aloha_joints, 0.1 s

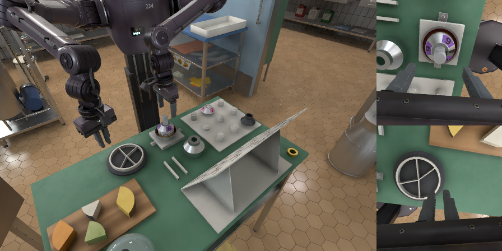R joints 114 44 -127 83 -72 18 104, 549 -323 1007, 1 0 -100, 39 -92 0, 13. L joints 106 0 -112 84 -70 17 95, 467 -56 993, 1 1 -100, -98 -18 -1, 81. Torso joints 788. Base. Camera 1103 -301 1505, -66 36 -67, 48 88 0
[1.847, -0.005, -1.954, 1.466, -1.218, 0.297, 1.657, 0.73, 1.982, 0.776, -2.217, 1.455, -1.248, 0.317, 1.814, 0.12, 0.788, 0.000, 0.000, 0.000]

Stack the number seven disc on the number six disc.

[1.886, 0.176, -1.967, 1.666, -1.209, 0.266, 1.689, 0.76, 1.983, 0.774, -2.216, 1.454, -1.250, 0.318, 1.815, 0.12, 0.787, 0.000, 0.000, 0.000]
